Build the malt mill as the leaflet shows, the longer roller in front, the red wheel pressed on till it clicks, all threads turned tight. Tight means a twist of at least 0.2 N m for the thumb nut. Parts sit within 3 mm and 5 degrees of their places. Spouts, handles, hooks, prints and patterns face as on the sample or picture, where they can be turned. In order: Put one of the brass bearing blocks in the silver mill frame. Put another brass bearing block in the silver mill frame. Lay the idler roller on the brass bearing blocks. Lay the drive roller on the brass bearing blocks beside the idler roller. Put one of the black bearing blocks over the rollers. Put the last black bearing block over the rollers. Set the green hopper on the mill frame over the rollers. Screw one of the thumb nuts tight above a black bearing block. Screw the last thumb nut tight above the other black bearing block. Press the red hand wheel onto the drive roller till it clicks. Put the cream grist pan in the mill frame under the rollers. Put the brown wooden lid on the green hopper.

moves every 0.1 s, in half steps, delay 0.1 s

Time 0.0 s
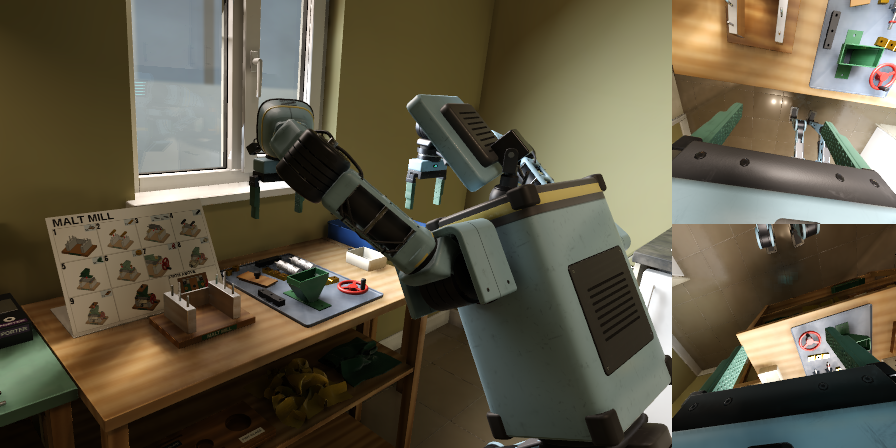C517 R570579577500600501423501436110e638544606 L473579522501600500577499564110e495536450

hold
B502501504
B507504513
B514508526
B521513539
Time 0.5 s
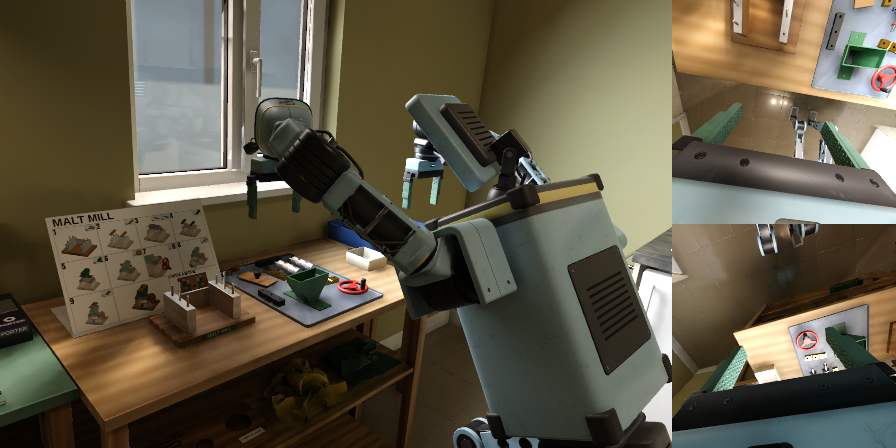C517 R566579576500600501425500434110e635544607 L471578519500600500575500566110e494536448

B527517550
B532520559
B535522566
B538524572
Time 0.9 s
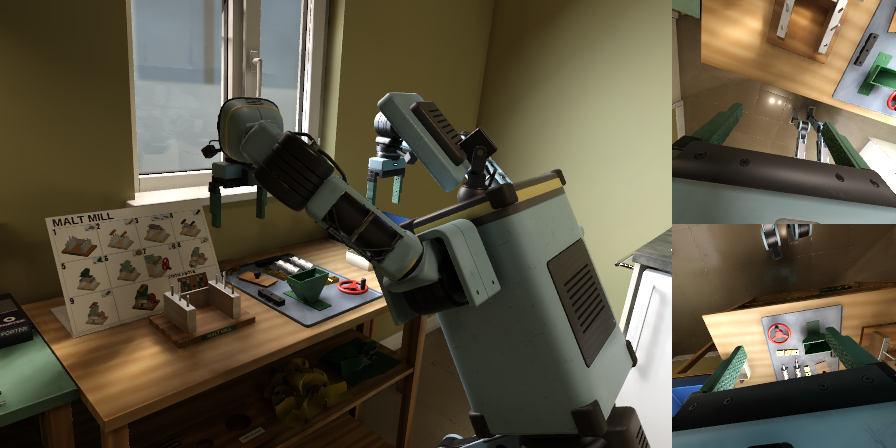C517 R537579570500600501437500422110e604544612 L452579498501600500563499578110e488536433

B539525574
B539525573
B537525572
B535523567
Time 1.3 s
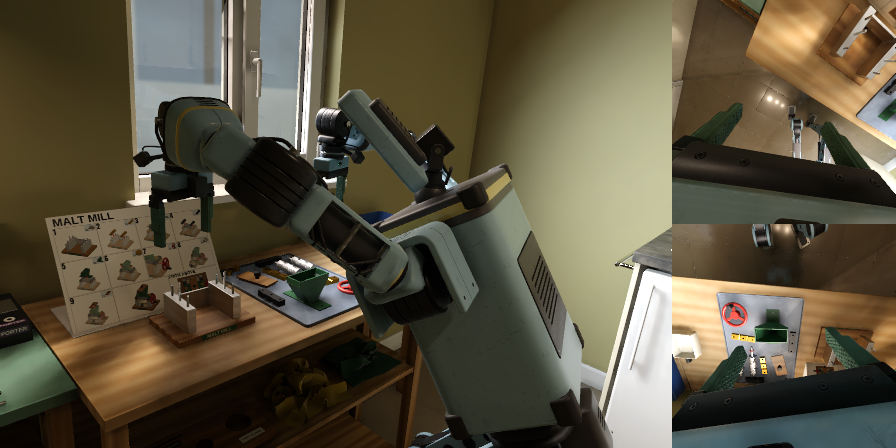C517 R499579554500600501456501410110e555544609 L433579465501600501544499590110e482536410

B531520560
B527517551
B521513541
B515509529
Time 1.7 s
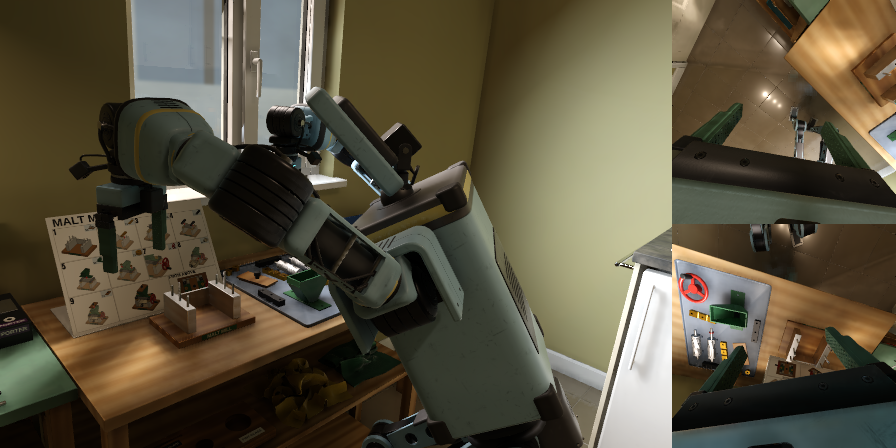C517 R473579535500600501472501404110e516544599 L423579436501600501528499596110e482536389

B508504515
hold
hold
hold
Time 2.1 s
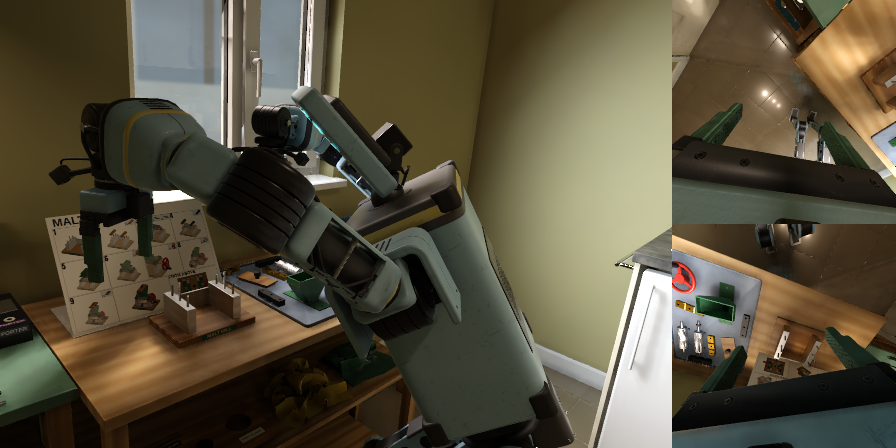C517 R468579530500600501476501403110e505544595 L422579429501600501524499597110e483536383

hold
hold
hold
hold
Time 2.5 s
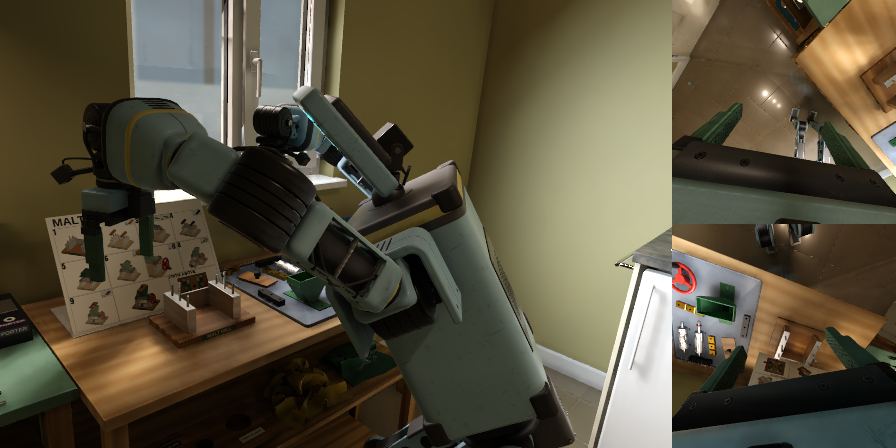C517 R469579531500600501476501403110e506544595 L422579430501600501524499597110e483536384

R500500516500504500500
R498502534500508500460
R495522558500510500460
R495542576500510500460
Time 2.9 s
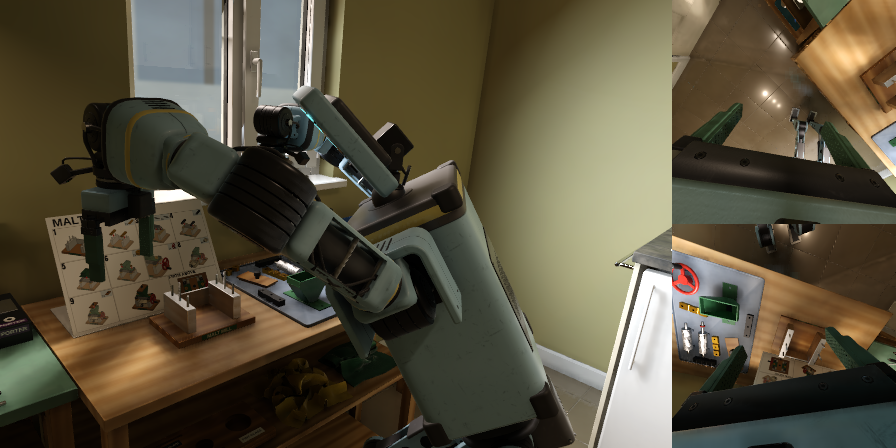C517 R468580536499600501472500404103e507545597 L422579429501600501524499597110e483536384

R497554584500510500460e535538560
R497556584500510500460e537538556
R495558582500510500471e537540552
R495558582500510500500e537542548
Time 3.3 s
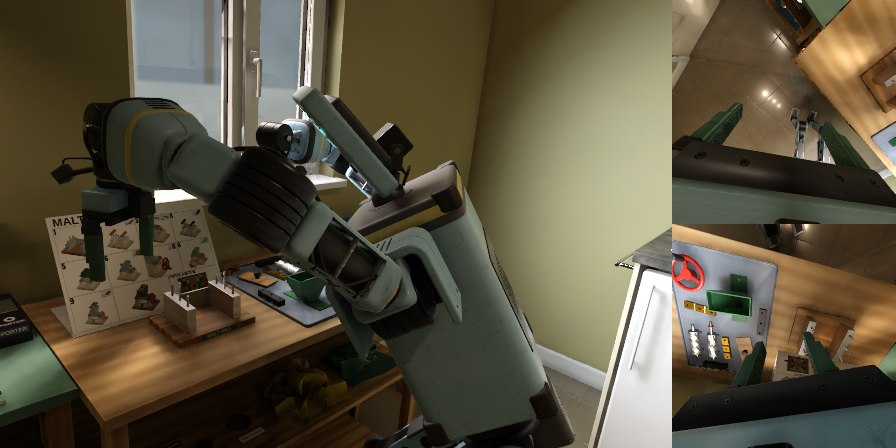C517 R467592554500600500465500406045e514553610 L422578430500600501524499597110e483536384

R495560582500508500500e540542544
R495560582500508500500e540538538
R497560580502510500500
R497560580502510500500
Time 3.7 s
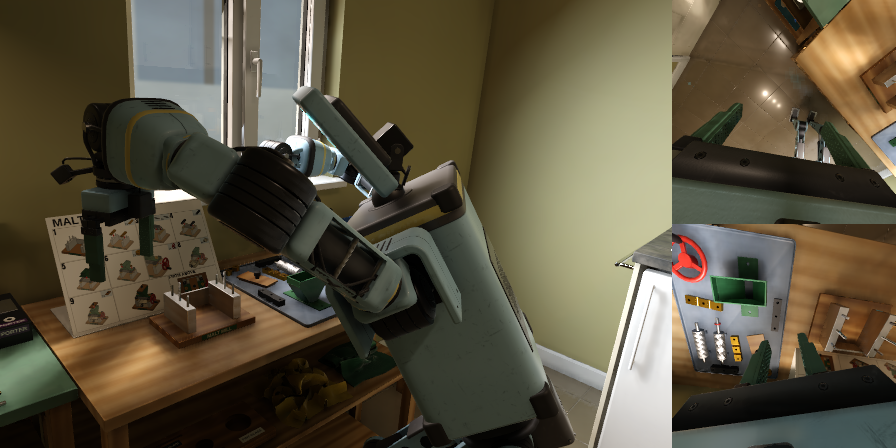C517 R466605572500600500458500409038e523562620 L422579430501600501524499597110e483536384

R495562580500508500500
R495562580500508500500
R495562580500508500500
R495562578500508500500
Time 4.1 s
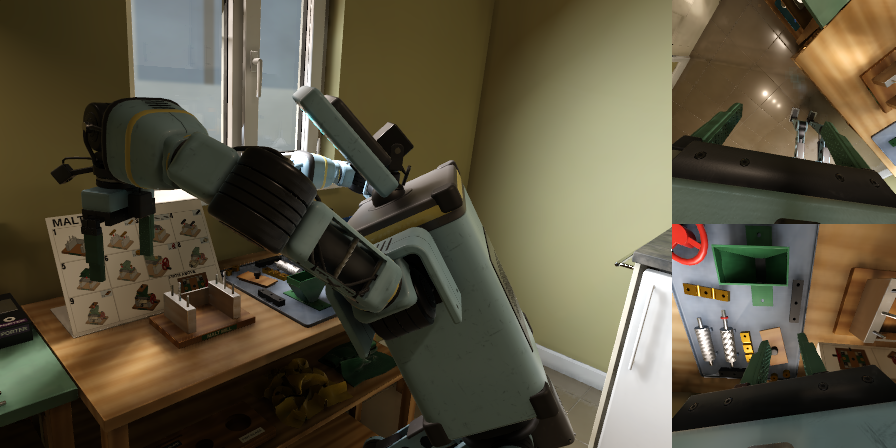C517 R465619590500600500452500412038e531571626 L422579430500600501524499597110e483536384

R495564578502510500500e530524514
R497564578502510500500e522520510
R497564578500508500500e520522510
R495564576500508502500
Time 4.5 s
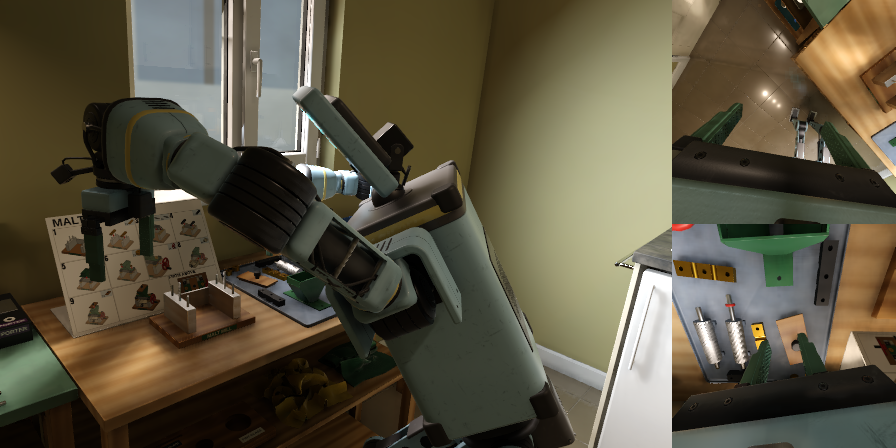C517 R464633607500600500447500416038e537577629 L422579430501600501524499597110e483536384

R495564572500510502500
R497562566502510500500
R498552544502508500500
R498540524500506500500
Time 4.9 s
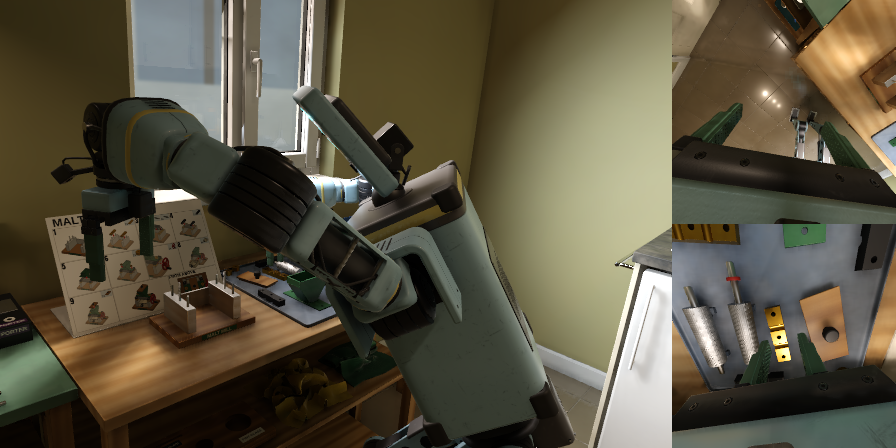C517 R463647622500600500441500420038e539582631 L422579430501600501524499597110e483536384

R500522510
hold
hold
hold
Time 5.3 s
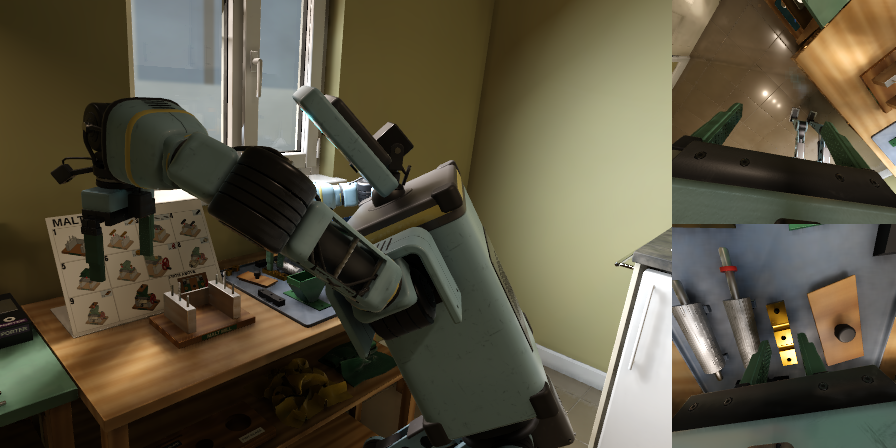C517 R463651624500600500439500421038e539584631 L422579430501600501524499597110e483536384

hold
R500512500502502502500
R502524500
R504528500
R502524500
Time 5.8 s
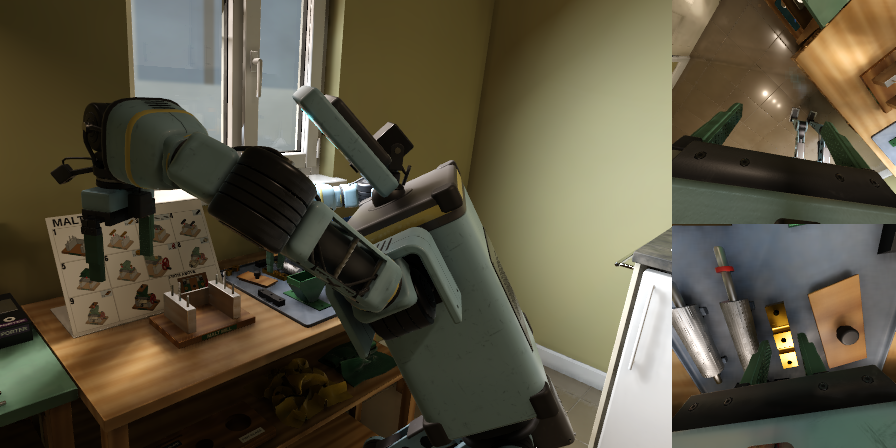C517 R463654624499600501438500421038e539585631 L422579430501600501524499597110e483536384

R500514500
hold
hold
R500500498500500500495
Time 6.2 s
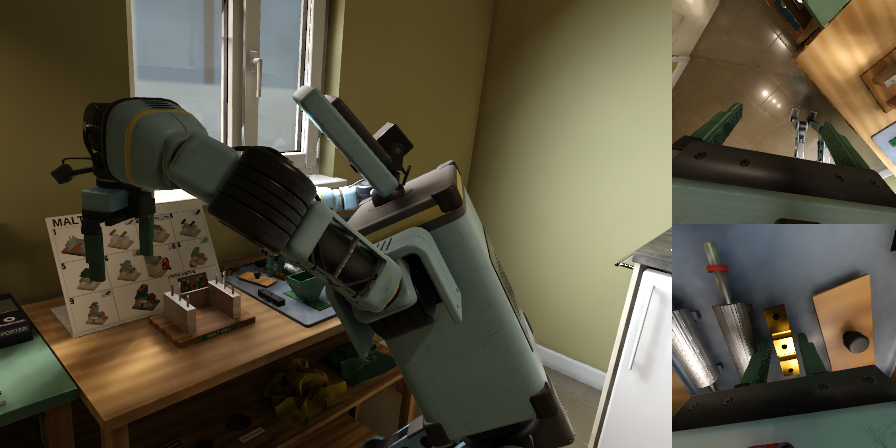C517 R463657624499600501438500421038e539586631 L422579430501600501524499597110e483536384

hold
R500500500500500500495
hold
R500500500500500500495
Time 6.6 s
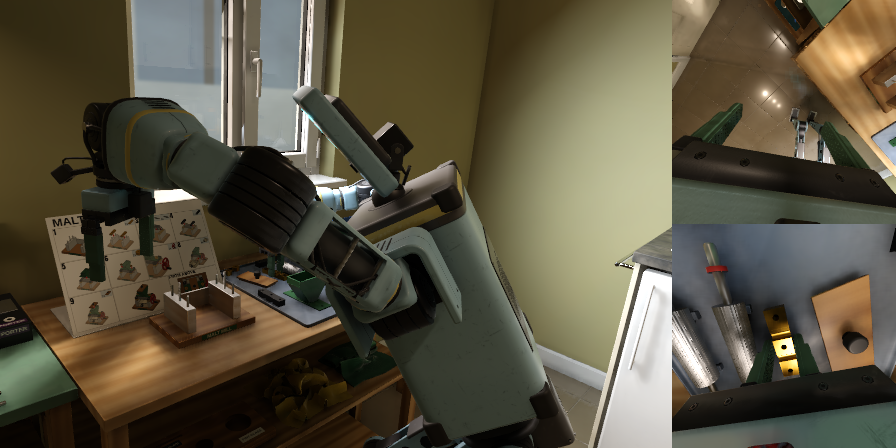C517 R463657624499600501438500421028e539586631 L422579430501600501524499597110e483536384

hold
R500500500500500500495
hold
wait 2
R498478498
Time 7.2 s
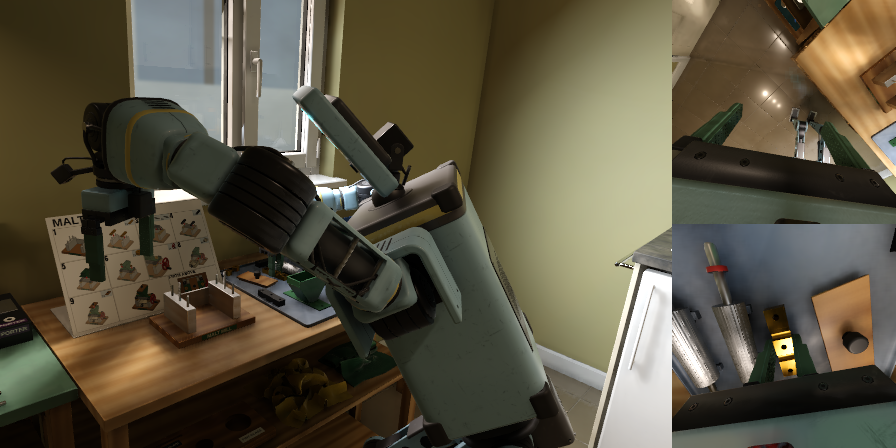C517 R463657624499600501438500421024e539586631 L422579430501600501524499597110e483536384

R496454492
R488432472500502500500e494474498
R483424450500504500500e484468494
R477428432500504500500e472470490
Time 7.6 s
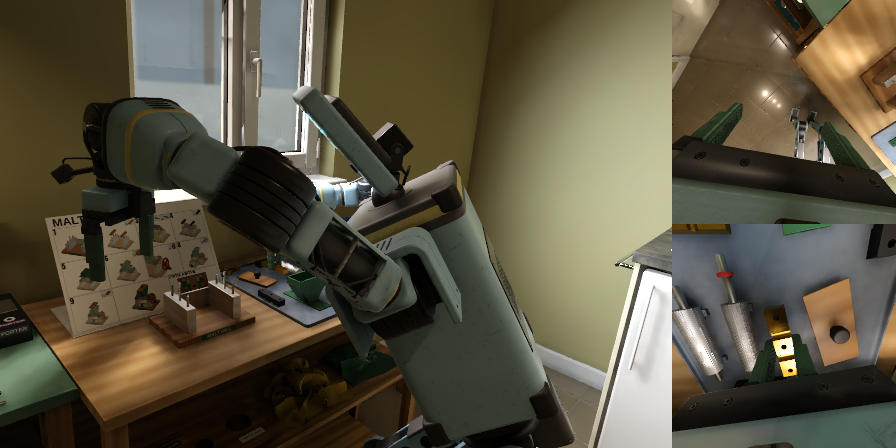C517 R462648621499600501438500422024e539583630 L422579430501600501524499597110e483536384

R473438422498504500500e460472486
R471448416498504498500
R469452412500504500500
R469458410500504500500
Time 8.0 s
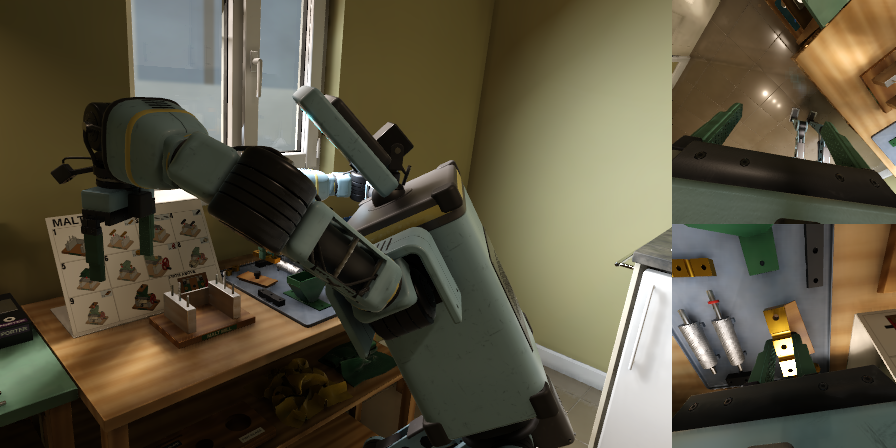C517 R457634605500600500435500424024e531577627 L422578430500600501524499597110e483536384

R469462410500504500500
R467464408498504500500
R467466406498504500500e442474457
R467470406500504500500e441474451
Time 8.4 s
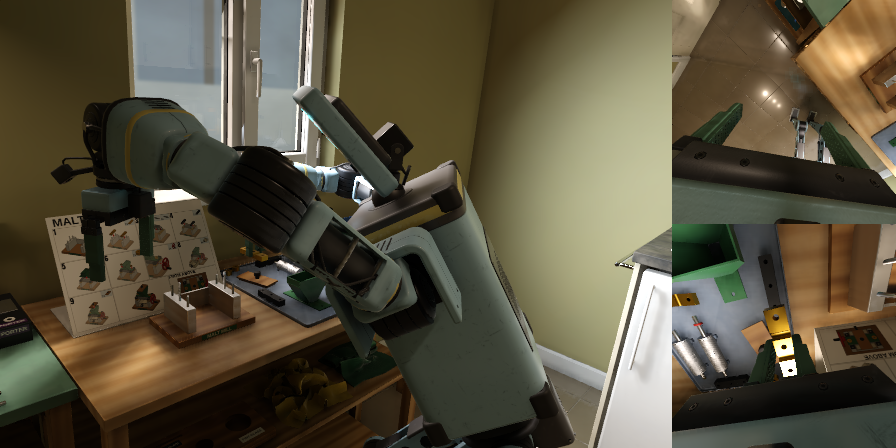C517 R450626585500600500433500426024e518573620 L422579430501600501524499597110e483536384

R467472406500504500500e443476447
R467476404500504500500
R467478406500504502500
R471488412500506500500
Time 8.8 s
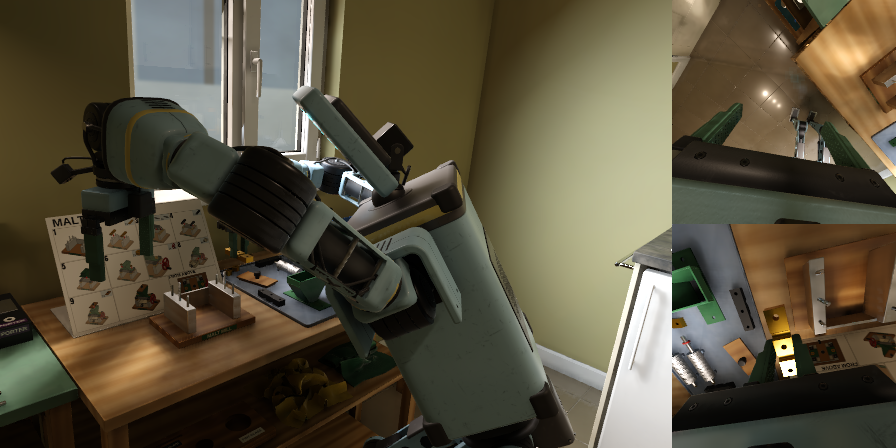C517 R443620564500600500431500428024e505568608 L422578430500600501524499597110e483536384

R475500426
R484514456498502500500
R494522484
R500516500
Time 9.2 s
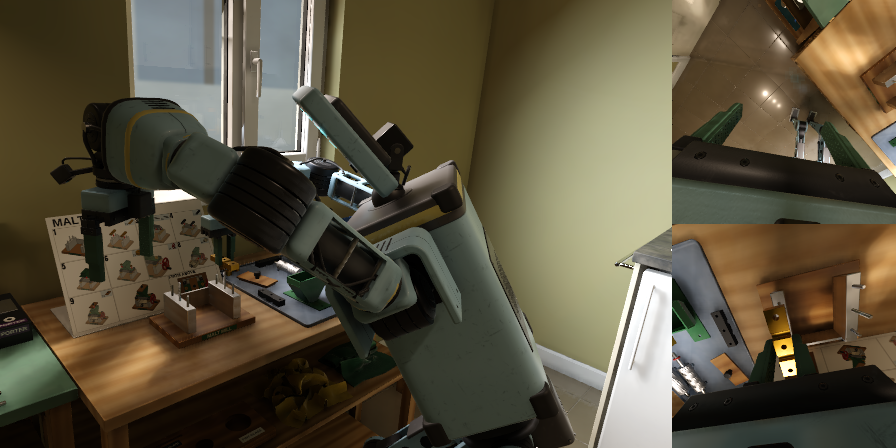C517 R437620548500600500429501430024e496568597 L422579429501600501524499597110e483536384

hold
hold
hold
hold
R502508502
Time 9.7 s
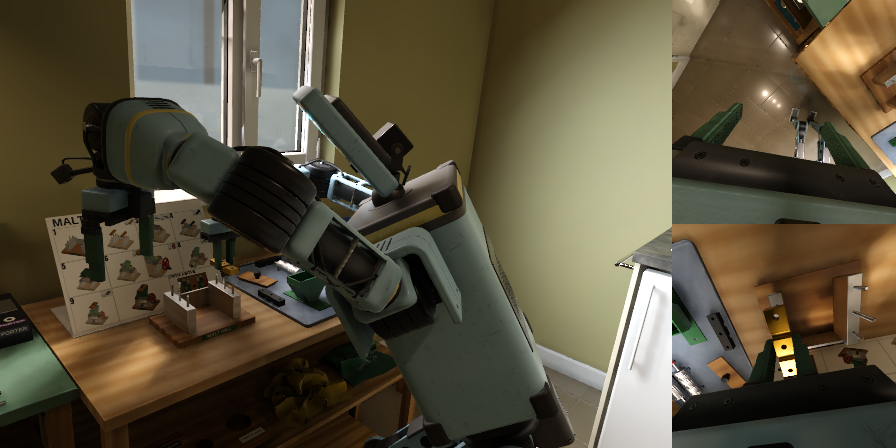C517 R437622547500600500428500430024e496569597 L422579430501600501524499597110e483536384

R504516502
R504520502500502500500
R502522502
R500528500
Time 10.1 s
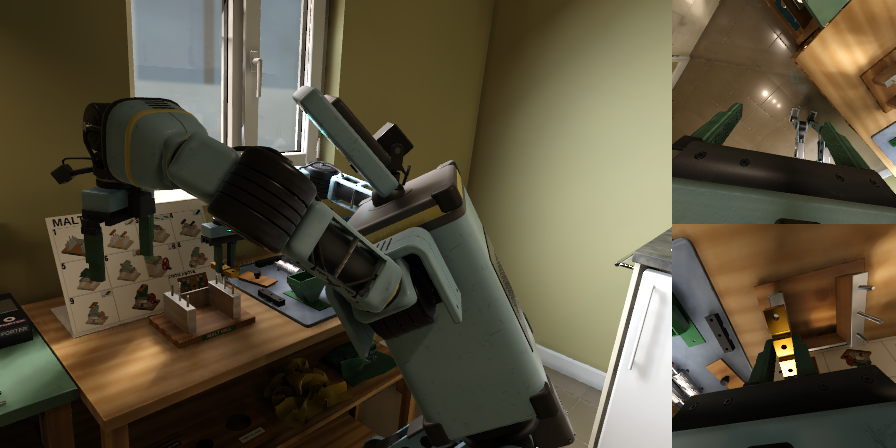C517 R438625548500600500428500431024e496571598 L422579430501600501524499597110e483536384

R500530500
R500528500
R500526500e500504502
R502526500
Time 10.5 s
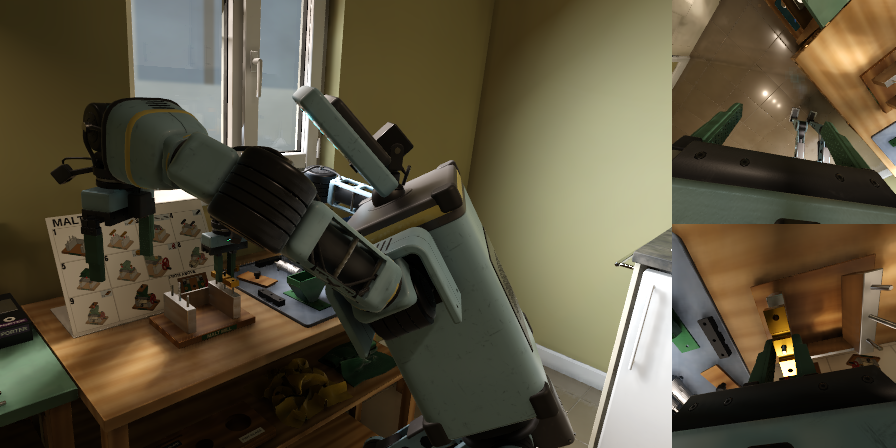C517 R438632548500600500428500431024e496574599 L422579430501600501524499597110e483536384

R500524498
R500516500
hold
hold
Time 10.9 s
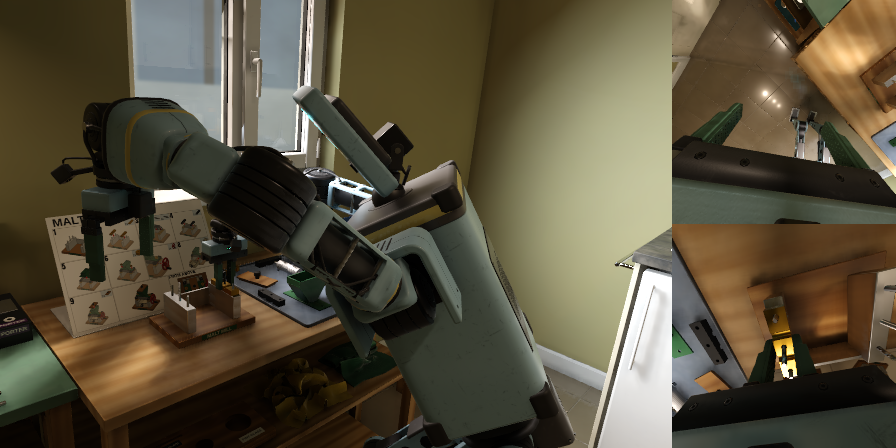C517 R438637548500600500428500431024e495575599 L422579430501600501524499597110e483536384

R500504500500500500510
hold
hold
hold
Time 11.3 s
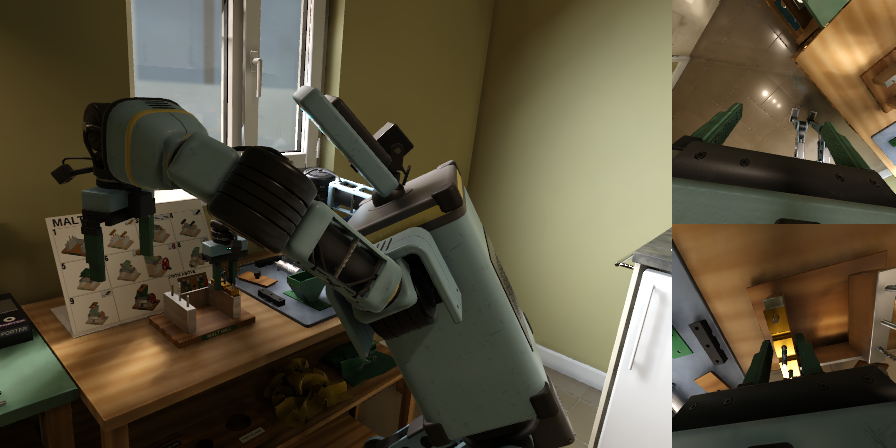C517 R438637548500600500428500431034e495576599 L422579430501600501524499597110e483536384

hold
hold
R500476500
R500448500
R500426500500502500500
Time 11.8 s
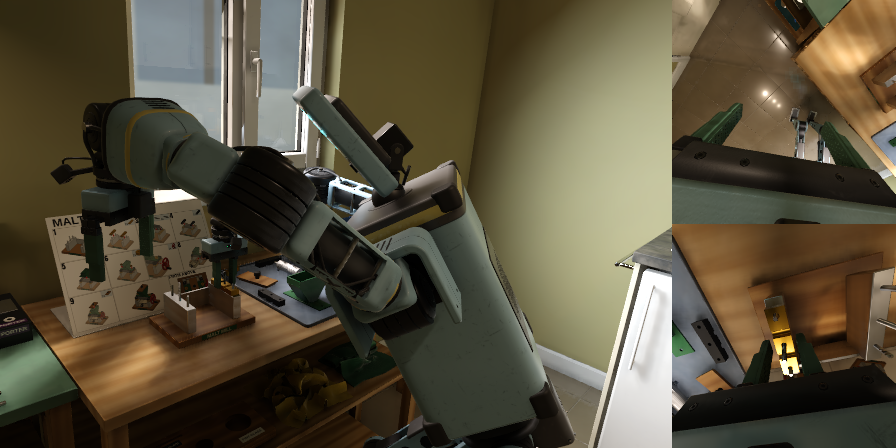C517 R438633548500600499428500431034e495575599 L422579430501600501524499597110e483536384

R504420504500506500500
R514442512500518500500
R524474524502532500504
R534494534500536500500
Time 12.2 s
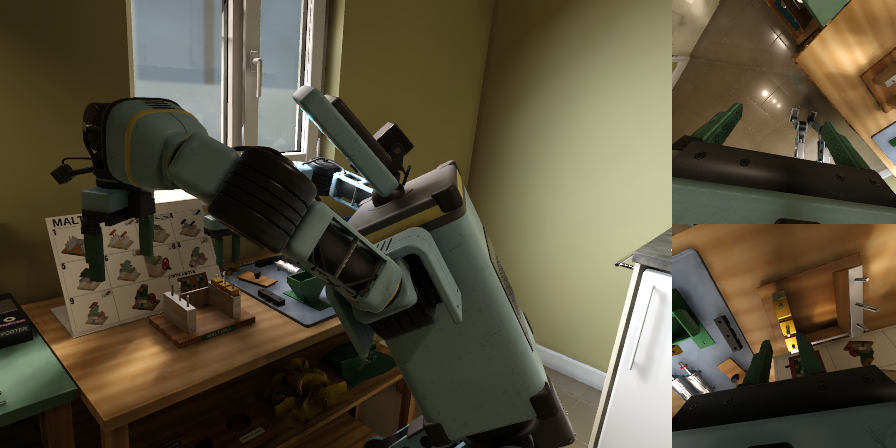C517 R440620550500600500421500438034e498568600 L422579430501600501524499597110e483536384

R542500542500536500500
R546504546500536498500e546496546
R550506547500536498500e548494544
R551506549500536500500
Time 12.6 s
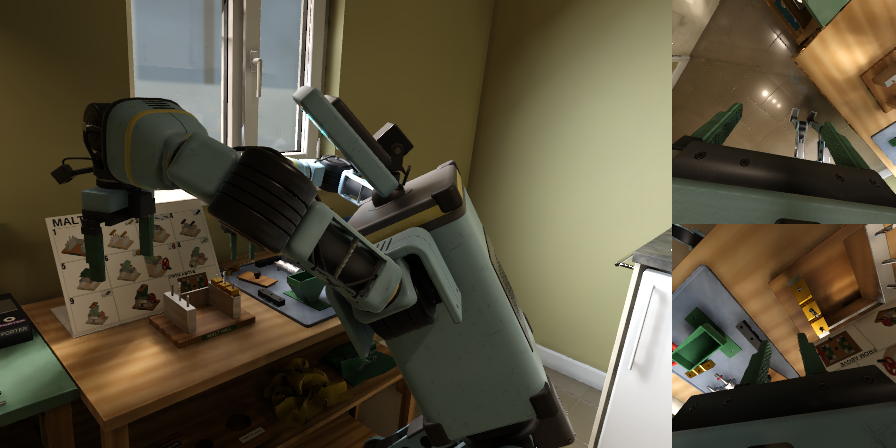C517 R449620559500600500407500463038e506567609 L422579430501600501524499597110e483536384

R551506553500536500500
R553510553500536498500
R553510553500534498500
R553512553500534500500
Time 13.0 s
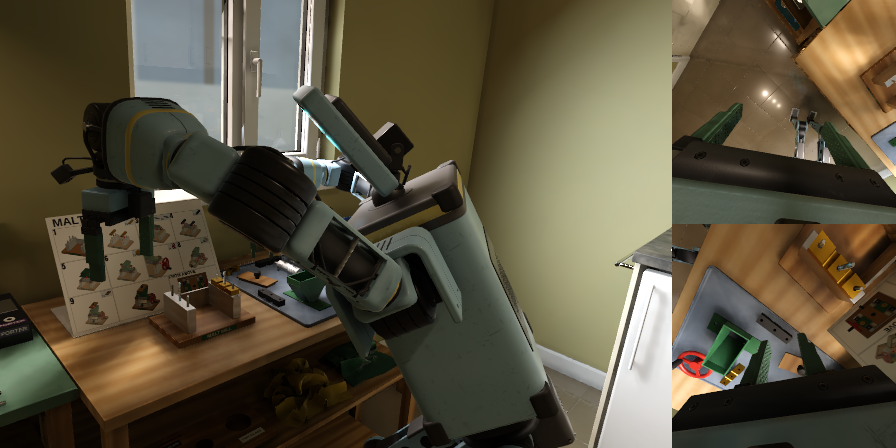C517 R461622571500600500401500490038e518568619 L422579430501600501524499597110e483536384

R555512555500536500500
R555512555500536498500e570510533
R555512555500536498500e568510527
R553514553500536500500
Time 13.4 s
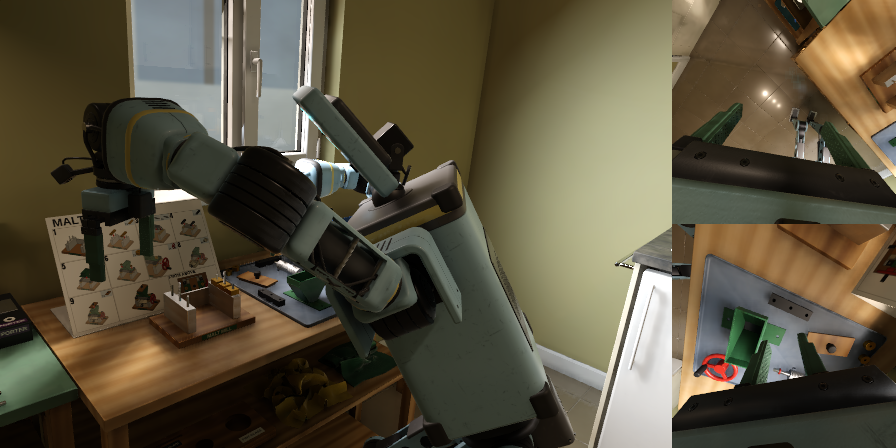C517 R473624583500600500401500517038e533571627 L422579430501600501524499597110e483536384

R553514553500534500500
R553516553500534498500
R551516551502536498500
R549516549502536500500
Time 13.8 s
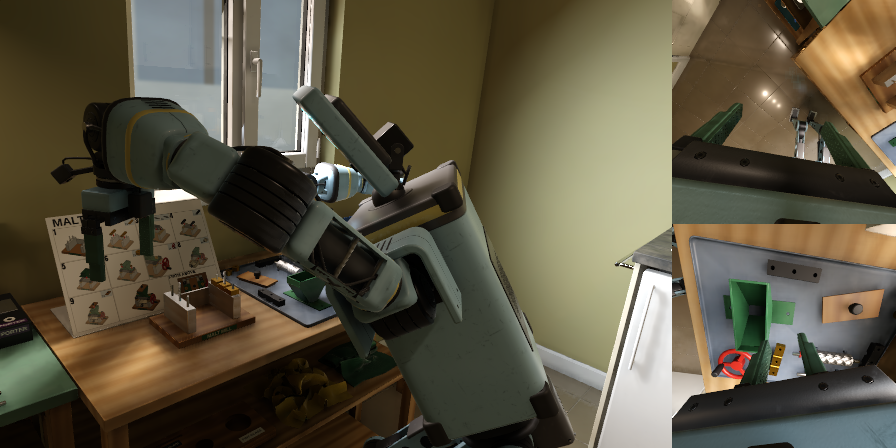C517 R485628594500600500410500543038e550576632 L422579430501600501524499597110e483536384

R548518546500536500500
R544520544500536500500
R540520538500534498500
R530526528500532498500
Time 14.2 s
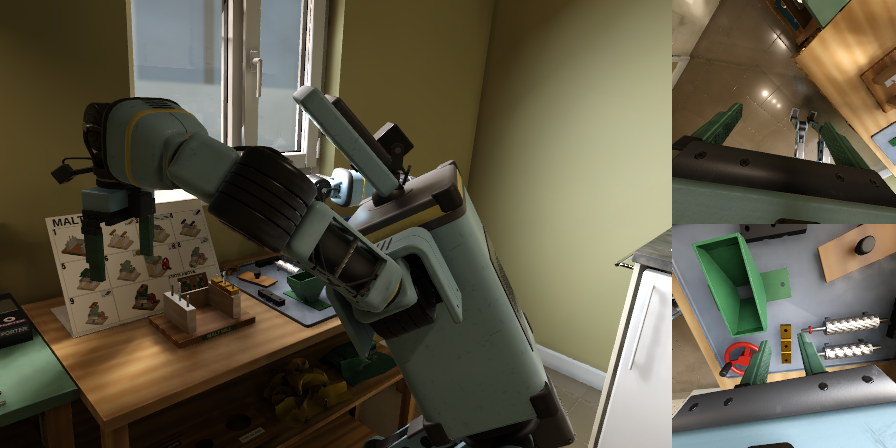C517 R495632604499600500425500566038e565581634 L422579430501600501524499597110e483536384

R520536520500528500500
R510550510500518500500
R504560504
R500558500
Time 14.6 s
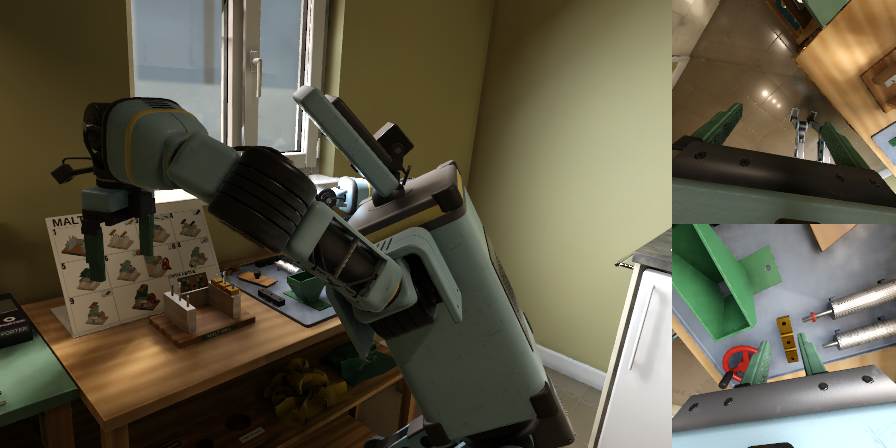C517 R499641608500600500438500578038e571585634 L422579430501600501524499597110e483536384

R500548500
R500528500
hold
hold
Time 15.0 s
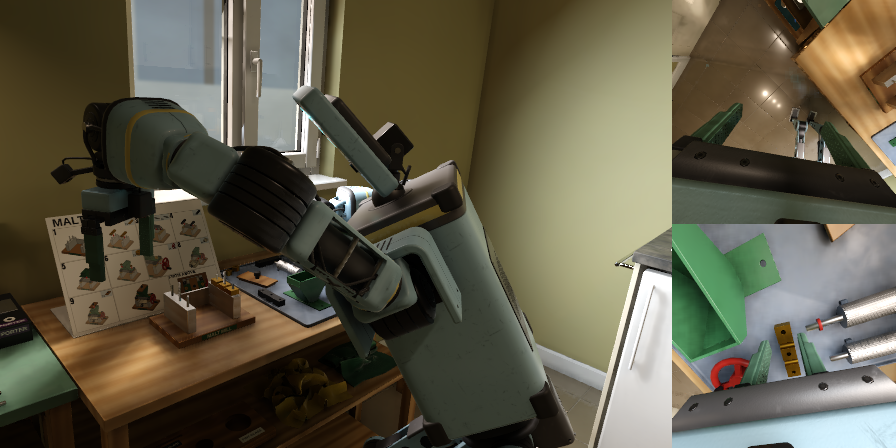C517 R499650608500600500438500578038e571586634 L422579430501600501524499597110e483536384

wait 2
R500516500
R500532502
R500536502502500500500
R500532500
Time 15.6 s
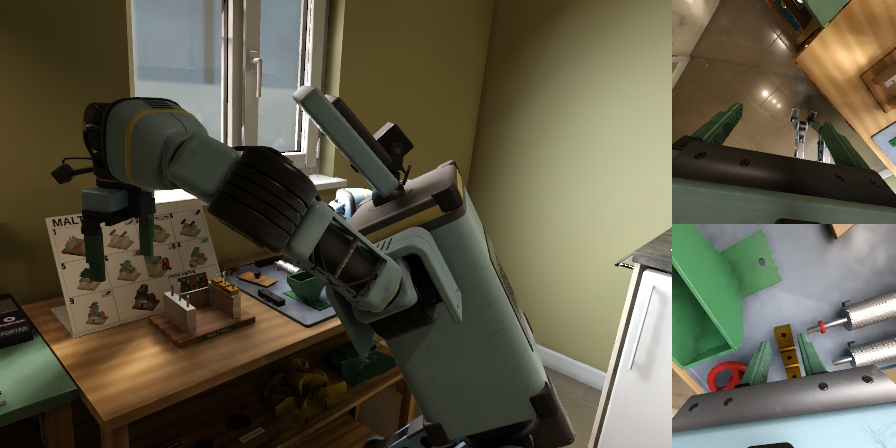C517 R499653608500600500438500578038e570586634 L422579430501600501524499597110e483536384

R500518500
hold
hold
R500500500500500500495
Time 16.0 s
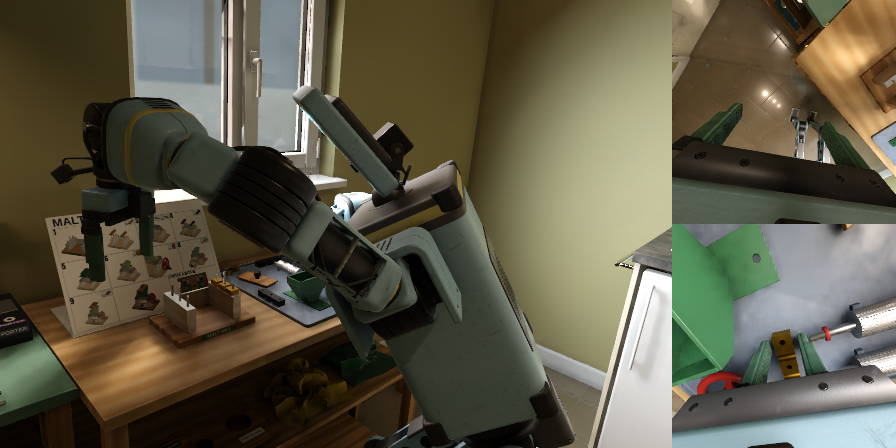C517 R499657608500600501438500578038e569587634 L422579430501600501524499597110e483536384

hold
R500500500500500500495
hold
R500500500500500500495
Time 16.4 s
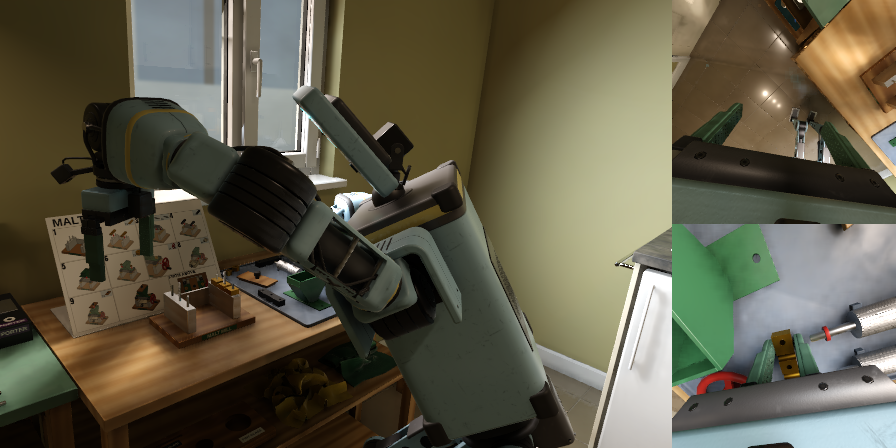C517 R499657608500600501438500578028e569587634 L422579430501600501524499597110e483536384

hold
R500500500500500500495
hold
hold
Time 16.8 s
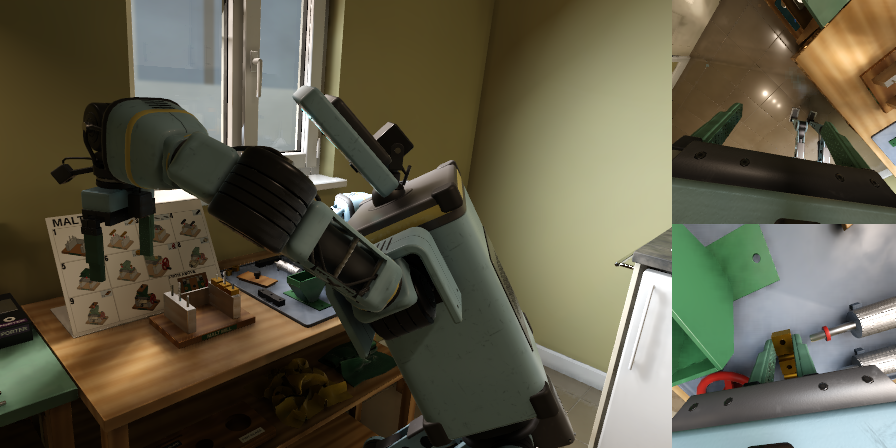C517 R499657608500600501438500578024e570587634 L422579430501600501524499597110e483536384

hold
R500478500
R500454498
R500440498
R498434498500502500500
